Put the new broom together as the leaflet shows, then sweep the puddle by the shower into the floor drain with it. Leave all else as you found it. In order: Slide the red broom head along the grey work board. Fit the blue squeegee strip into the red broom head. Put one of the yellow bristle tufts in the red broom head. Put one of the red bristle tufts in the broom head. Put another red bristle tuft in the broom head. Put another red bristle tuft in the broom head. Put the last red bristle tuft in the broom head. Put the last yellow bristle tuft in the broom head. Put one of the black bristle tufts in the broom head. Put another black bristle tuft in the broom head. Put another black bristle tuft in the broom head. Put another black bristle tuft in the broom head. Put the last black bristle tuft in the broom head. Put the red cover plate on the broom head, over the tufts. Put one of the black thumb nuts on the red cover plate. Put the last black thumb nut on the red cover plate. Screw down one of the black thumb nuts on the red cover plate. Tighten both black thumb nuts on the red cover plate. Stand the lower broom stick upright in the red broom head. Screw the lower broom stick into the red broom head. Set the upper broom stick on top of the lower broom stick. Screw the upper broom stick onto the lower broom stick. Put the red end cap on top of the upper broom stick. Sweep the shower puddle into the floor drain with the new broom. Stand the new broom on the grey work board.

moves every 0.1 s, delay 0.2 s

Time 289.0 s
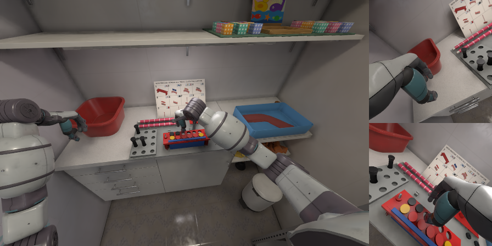C542 R490636388498600504459495591040t521528653i530588654m506588655e598623311 L367617358500600500513500401043t521474653i530411655m506410654e382640252 E492542

R443499490499484499500
R444500490499484500500e463495518
R444499489498483500500
R444500489498484500500
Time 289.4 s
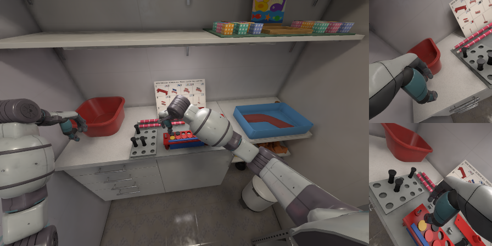C542 R471635384499600502442498581040t521528653i530588654m506588655e587622316 L367617357500600500513500401043t521474653i530411655m506410654e383640251 E492542

R443502489499486500500
R443506490499490500500
R450508491500494501500
R460508492500497501500
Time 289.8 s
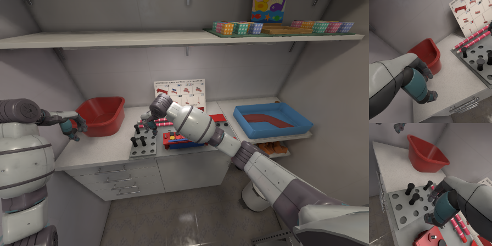C542 R448636379500600500426500568040t521528653i530588654m506588655e570620323 L367617357500600500513500401043t521474653i530411655m506410654e383640251 E492542

R475505495
R489502497
hold
hold
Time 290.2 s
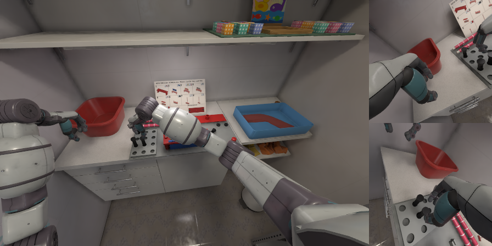C542 R433638377500600500424500565040t521528653i530588654m506588655e557620324 L367617357500600500513500401043t521474653i530411655m506410654e383640251 E492542

hold
hold
hold
hold
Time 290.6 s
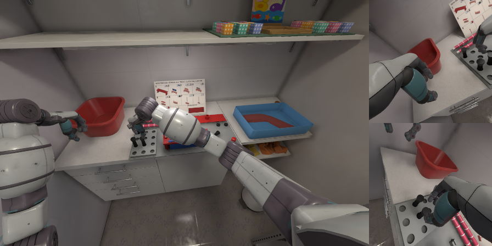C542 R433638376499600500424500565040t521528653i530588654m506588655e556620324 L367617357500600500513500401043t521474653i530411655m506410654e383640251 E492542

hold
hold
hold
R500510501
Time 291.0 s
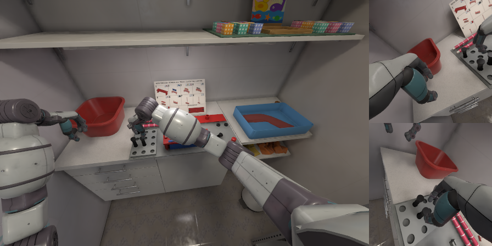C542 R433638376499600500424500565040t521528653i530588654m506588655e556620324 L367617357500600500513500401043t521474653i530411655m506410654e383640251 E492542

R500520502
R500525501500500499500
R500520501e503504496
R500512500
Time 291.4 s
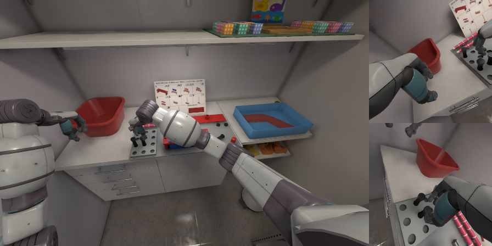C542 R433644377500600499424500565040t521528653i530588654m506588655e557622323 L367617357500600500513500401043t521474653i530411655m506410654e383640251 E492542

hold
hold
hold
hold
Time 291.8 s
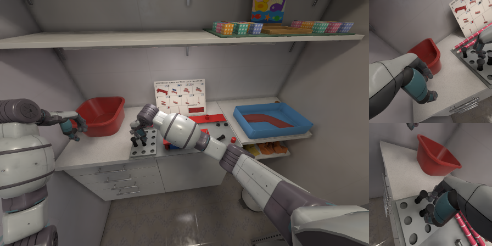C542 R433648377500600500424500565040t521528653i530588654m506588655e557623322 L367617358500600500513500401043t521474653i530411655m506410654e383640252 E492542

Rt500503500i500498500m500496500
Rt500505500i500496500m500495500
Rm500495500
Rt500504500i500496500m500495500
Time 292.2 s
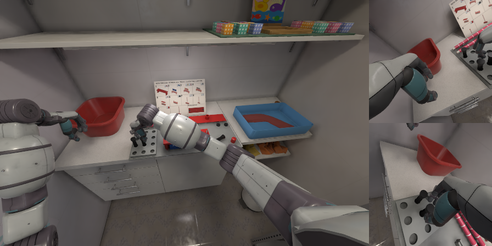C542 R433648377500600500424500565034t521530653i530586654m506585655e557623322 L367617357500600500513500401043t521474653i530411655m506410654e383640252 E492542

Rt500503500i500496500m500495500
Rt500503500i500496500m500494500
Rt500504500i500496500m500494500
Rt500501500i499500500m500499500
